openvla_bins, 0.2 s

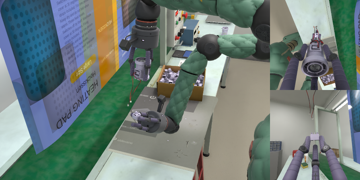R 5 102 1009, -57 -17 -81, -45 -76 47, 25. L 22 -52 923, -7 90 43, -98 -14 14, 48. Camera 937, -5 -84 -54

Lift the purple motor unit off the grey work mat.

119 129 114 127 128 128 0 123 130 123 128 128 128 96
